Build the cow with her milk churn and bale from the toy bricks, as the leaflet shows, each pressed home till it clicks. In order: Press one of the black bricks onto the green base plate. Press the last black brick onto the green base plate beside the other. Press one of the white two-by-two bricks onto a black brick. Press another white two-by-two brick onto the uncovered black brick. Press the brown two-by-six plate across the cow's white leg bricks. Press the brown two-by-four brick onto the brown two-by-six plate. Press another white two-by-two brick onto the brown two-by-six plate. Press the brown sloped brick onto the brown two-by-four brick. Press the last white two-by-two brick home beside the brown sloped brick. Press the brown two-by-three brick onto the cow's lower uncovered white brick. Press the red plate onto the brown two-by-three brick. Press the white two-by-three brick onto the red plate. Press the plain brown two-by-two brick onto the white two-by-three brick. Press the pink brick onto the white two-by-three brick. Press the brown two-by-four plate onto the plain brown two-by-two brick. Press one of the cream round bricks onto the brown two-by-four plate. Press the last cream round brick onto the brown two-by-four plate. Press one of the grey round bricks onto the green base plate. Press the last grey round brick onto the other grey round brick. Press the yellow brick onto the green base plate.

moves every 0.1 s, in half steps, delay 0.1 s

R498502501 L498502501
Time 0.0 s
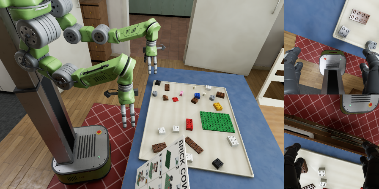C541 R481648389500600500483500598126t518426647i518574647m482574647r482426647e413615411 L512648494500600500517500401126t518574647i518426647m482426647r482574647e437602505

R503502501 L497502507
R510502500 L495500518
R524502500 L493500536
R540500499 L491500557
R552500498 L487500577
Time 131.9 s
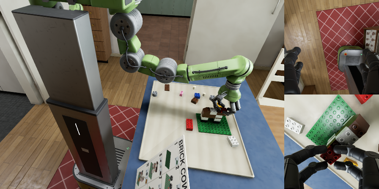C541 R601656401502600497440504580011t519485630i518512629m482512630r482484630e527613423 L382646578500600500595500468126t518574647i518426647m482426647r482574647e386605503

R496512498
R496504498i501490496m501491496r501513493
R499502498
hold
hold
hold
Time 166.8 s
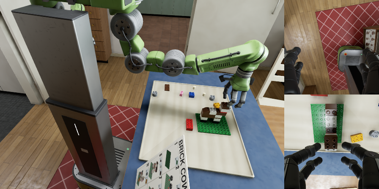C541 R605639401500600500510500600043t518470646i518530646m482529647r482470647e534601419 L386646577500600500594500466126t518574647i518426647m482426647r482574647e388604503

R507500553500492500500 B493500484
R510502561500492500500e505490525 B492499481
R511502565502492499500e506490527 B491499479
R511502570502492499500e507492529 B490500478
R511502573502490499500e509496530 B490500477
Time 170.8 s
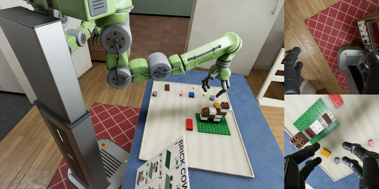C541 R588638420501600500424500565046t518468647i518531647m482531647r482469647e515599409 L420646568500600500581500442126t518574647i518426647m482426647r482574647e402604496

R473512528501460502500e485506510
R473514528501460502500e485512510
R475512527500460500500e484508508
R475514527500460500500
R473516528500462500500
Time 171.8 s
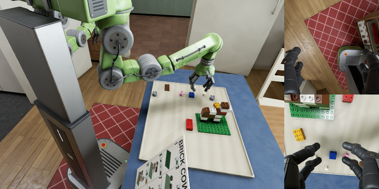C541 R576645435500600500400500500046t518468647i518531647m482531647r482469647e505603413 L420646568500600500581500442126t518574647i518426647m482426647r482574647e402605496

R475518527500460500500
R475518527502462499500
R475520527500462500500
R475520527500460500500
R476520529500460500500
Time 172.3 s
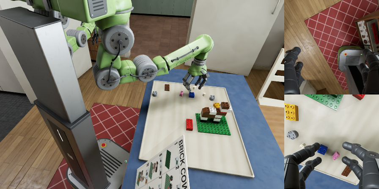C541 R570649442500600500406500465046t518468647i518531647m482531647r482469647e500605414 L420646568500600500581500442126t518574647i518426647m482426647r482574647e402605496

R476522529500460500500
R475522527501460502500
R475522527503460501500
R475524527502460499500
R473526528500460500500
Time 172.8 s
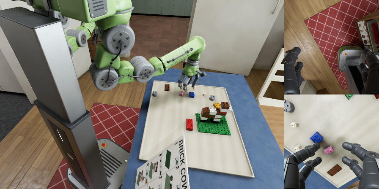C541 R563655450500600500427500431046t518468647i518531647m482531647r482469647e496607416 L420646568500600500581500442126t518574647i518426647m482426647r482574647e402605496

R475528527500462500500
R475530527500462500500
R475536527500460500500
R476538526503462501500
R482538520503472501500
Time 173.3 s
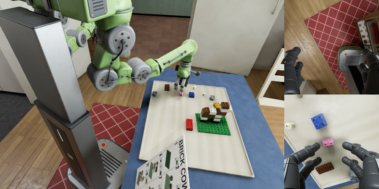C541 R557663458500600500455499410046t518468647i518531647m482531647r482469647e493610417 L420646568500600500581500442126t518574647i518426647m482426647r482574647e402605496

R489536512500482500500
R495524503
R497510499
R499502498502500499500
hold
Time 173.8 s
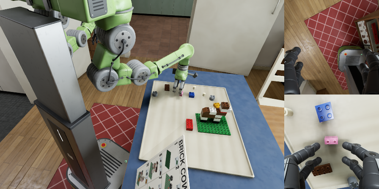C541 R556668460500600499463499407046t518468647i518531647m482531647r482469647e492612417 L420646568500600500581500442126t518574647i518426647m482426647r482574647e402605496

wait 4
R501500497
hold
R501502497
hold
hold
R502514499t500506500i500495500m500495500r500506500
R504528499
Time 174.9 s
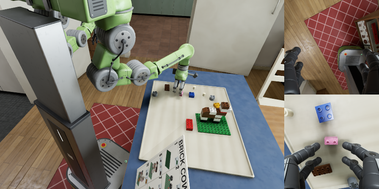C541 R556668459500600500463500407046t518468647i518531647m482531647r482469647e492612417 L420646568500600500581500442126t518574647i518426647m482426647r482574647e402605496

R502530499t500506500i500495500m500495500r500506500
R502522499t500506500i500495500m500495500r500506500
R499512498t500506500i500495500m500495500r500506500
Rt500506500i500495500m500495500r500506500
Rt500501500i500499500m500495500r500506500
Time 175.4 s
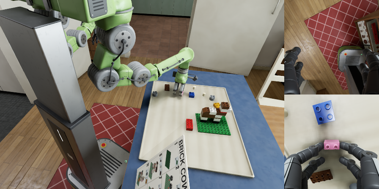C541 R557673460500600500463500407029t518478647i518524647m482523647r482478647e493615417 L420646568500600500581500442126t518574647i518426647m482426647r482574647e402605496

Rm500495500r500506500
Rm500495500r500506500
Rm500495500r500506500
Rm500495500r500506500
R499502498m500495500r500506500
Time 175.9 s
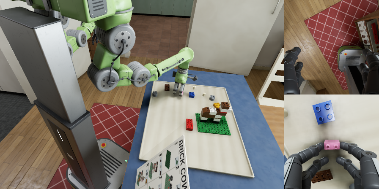C541 R557673459500600500463500407030t518478647i518524647m482516647r482486647e493615417 L420646568500600500581500442126t518574647i518426647m482426647r482574647e402605496

Rm500495500r500506500
Rm500495500r500506500
Rm500495500
Rm500495500
Rt500503499r500502499
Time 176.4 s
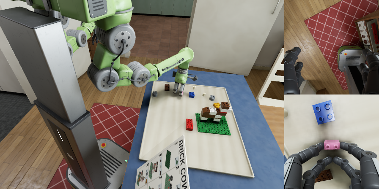C541 R557673459500600500463500407030t518478647i518524647m482509647r482494647e492615417 L420646568500600500581500442126t518574647i518426647m482426647r482574647e402605496

Rt500515495i500481494m500483491r500519490
Rt500527488i500464483m500468478r500534477
Rt501533481i500453471m500459466r500543464e503510501 Le501492502
Ri500454472m500460468r500542465
Rt500532482m500460468
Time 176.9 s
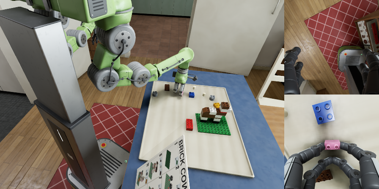C541 R557673459500600500463500407025t518482646i518523646m482506645r482497646e492615417 L420646568500600500581500442126t518574647i518426647m482426647r482574647e402605496

Ri500453472
R501500497500502500500t499531483i500454472
R504484492500510500500
R513468487500518500500
R521460481500528500500
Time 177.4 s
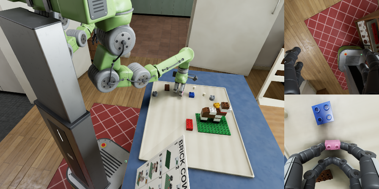C541 R558671459500600500459500409024t518482646i518523646m482506645r482497646e493615417 L420646568500600500581500442126t518574647i518426647m482426647r482574647e402605496

R528464476500536500500
R532466473500542500500
R534472475500542500500
R535474476500540500500e527476504
R536476478500540500500
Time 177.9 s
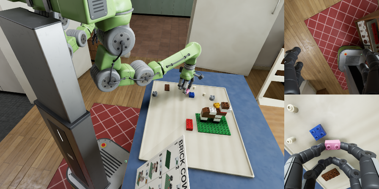C541 R565662453500600500431500427024t518482646i518523646m482506645r482497646e498612417 L420646568500600500581500442126t518574647i518426647m482426647r482574647e402605496

R537476480500540500500
R537480480500540500500
R538478481500540500500
R538480481499540498500
R539480483499540498500
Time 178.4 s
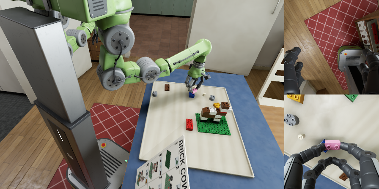C541 R574656448499600500412500453024t518482646i518523646m482506645r482497646e505609418 L420646568500600500581500442126t518574647i518426647m482426647r482574647e402604496

R538482481500540500500
R538482481500540500500
R541482482499540498500
R539482483501540497500
R538482481502540499500
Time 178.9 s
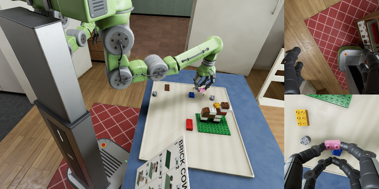C541 R586651444500600500400500491024t518482646i518523646m482506645r482497646e515606418 L420646568500600500581500442126t518574647i518426647m482426647r482574647e401604496

R538482481500540500500
R538484481500540500500
R537486480499540498500
R534486479501540497500
R533484478502540499500t501530484
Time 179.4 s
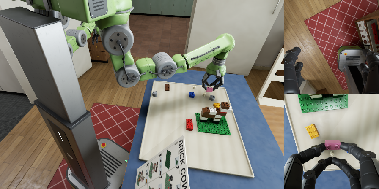C541 R596647439500600500404500527024t518482646i518523646m482506645r482497646e524603418 L420646568500600500581500442126t518574647i518426647m482426647r482574647e401604496

R532484476500540500500
R532486476500540500500i500453471
R531488474499540498500
R528488474501540497500
R527486472501540497500
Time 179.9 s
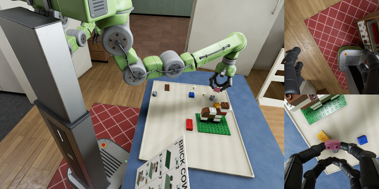C541 R604643433500600500417500556024t519482646i518523646m482506645r482497646e531600417 L420646568500600500581500442126t518574647i518426647m482426647r482574647e401604496

R525488469500540500500
R521488467500540500500
R520490465500540500500
R517490464501540497500
R514492459499542498500
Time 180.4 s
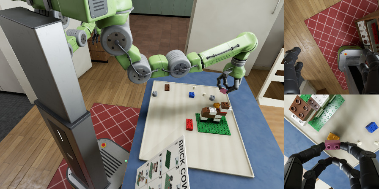C541 R611640425500600500445500584024t519482646i518523646m482506645r482497646e537598413 L420646568500600500581500442126t518574647i518426647m482426647r482574647e401604496

R511494456500542500500
R510492454500540500500
R506496452500540500500
R501498448500540500500
R497502446500540500500
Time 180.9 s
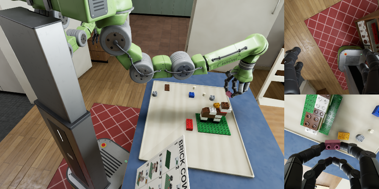C541 R614638413500600500479500598024t519482646i518523646m482506645r482497646e540598407 L420646568500600500581500442126t518574647i518426647m482426647r482574647e401604496

R495508443499540498500
R492516445499536498500
R492524457500526500500
R495524475500516500500
R496516491
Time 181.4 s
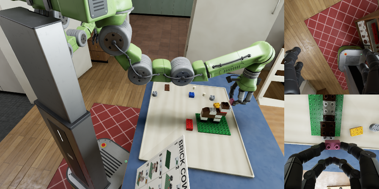C541 R613642400500600500509500600024t519482646i518523646m482506645r482497646e539602402 L420646568500600500581500442126t518574647i518426647m482426647r482574647e401604496

R496508498500502500500
hold
hold
hold
hold
R497500499
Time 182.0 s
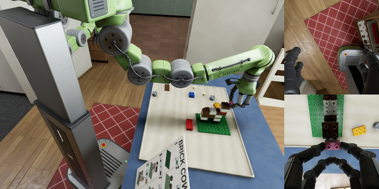C541 R613643400500600500511500599024t519482646i518523646m482506645r482497646e538603402 L420646568500600500581500442126t518574647i518426647m482426647r482574647e401604496

R497498499
hold
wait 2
R491502497502500499500
R484502494504500499500i501453470
R486502493504500499500
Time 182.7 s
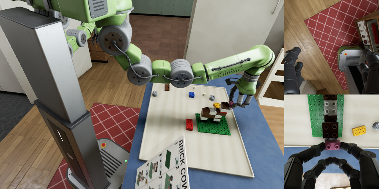C541 R612643400500600500511499599024t519482646i518523646m482506645r482497646e538603402 L420646568500600500581500442126t518574647i518426647m482426647r482574647e401604496

R492502496
R497504499
R498506501
R498506501
R496506501
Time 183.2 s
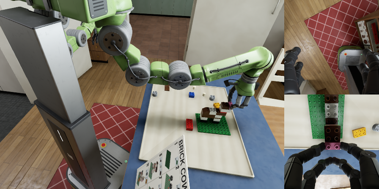C541 R611644399500600502511498599024t519482646i518523646m482506645r482497646e536604401 L420646568500600500581500442126t518574647i518426647m482426647r482574647e402604496

R493512500
R490516500t500530485i501453470
R493516500i501453471
Ri501453471
Ri501453471
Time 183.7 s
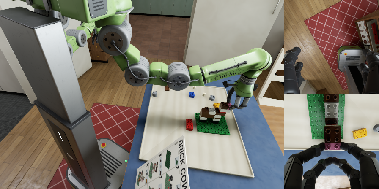C541 R610645399501600502511498599024t518482646i518523646m482506645r482497646e536606401 L420646568500600500581500442126t518574647i518426647m482426647r482574647e402604496

Ri501453471
R497506499i502453471
R499504498i502453471
Ri502453470
Ri502453470
R497504499i502453470
Ri502453470
Rt500526487i502457474m500465475r500537472
Rt500517494i502465486m500475486r500527484
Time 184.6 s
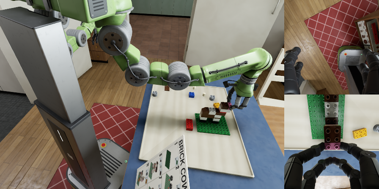C541 R610645399500600502511498599025t519482646i518522646m482506645r482497646e536605401 L420646568500600500581500442126t518574647i518426647m482426647r482574647e402604496

Rt500495504i501492501m500503503r500497502
Rt500464506i501528506m500542507r500462507
Rt500450501i500541503m500563502r500439503
Rt500461498i500543499m500555498r500446500
Rt500478495i500531494m500534493r500464494
Rt500490496r500480494
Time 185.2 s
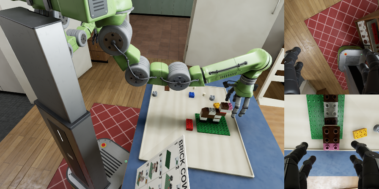C541 R610645399500600502511498599113t519433650i518562650m482564650r482441651e536606401 L420646568500600500581500442126t518574647i518426647m482426647r482574647e402604496

Rt500493497r500489496
hold
R493494500500498500500t500509500i500496499m500496499r500503499
R480482499500494500500t500516500i500490500m500490500r500510500
R458472502500488500500i500489500m500489500r500512500
